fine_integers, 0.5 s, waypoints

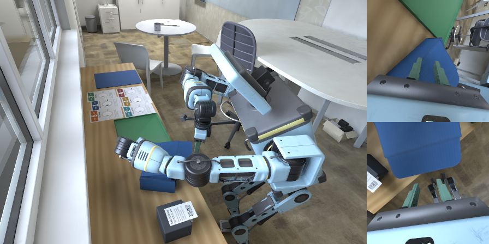R 378 40 192, 9 -2 -100, -17 -99 0, 44. L 614 -9 114, -33 -60 -73, -67 -39 63, 30. Base. Camera 527 814 899, -8 -80 -59, -100 7 5
37850,3963,19206,31178,-2691,1419,4371,61439,-870,11399,21423,-10489,-482,3037,0,0,0

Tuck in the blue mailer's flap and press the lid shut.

38012,3896,15824,31243,-2699,566,4371,61150,-832,11220,21416,-10485,-476,6935,2,-24,1
